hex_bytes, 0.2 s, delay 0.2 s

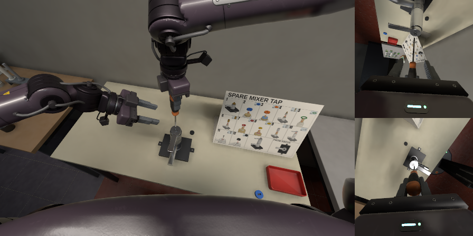R -8 356 310, 0 100 0, 37 0 -93, 29. L -82 402 296, 81 57 15, -18 0 98, 56. Base. Head 0 55. Camera 735, 0 82 57, 100 0 0

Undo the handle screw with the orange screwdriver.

80380681B7FD7FED05FFF8008008008008008007CF800800800800800
